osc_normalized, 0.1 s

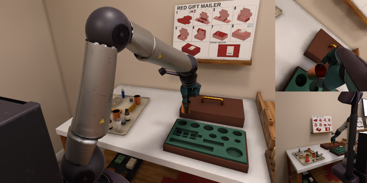R 551 -179 141, 0 1 -100, 100 -1 0, 20, tips 15 23 125, 15 71 125, 6 45 63, -10 43 56, -22 42 51. Base. Camera -203 -313 521, 82 42 -39, 42 -90 -7

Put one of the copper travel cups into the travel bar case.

[-0.022, -0.131, -0.021, 0.000, 0.000, 0.000, 0.89, 0.000, 0.000, 0.000, 0.000, 0.000, 0.000, 0.000, 0.000, 0.000, 0.000, 0.000, 0.000, 0.000, 0.000, 0.000, 0.000, 0.000, 0.000]
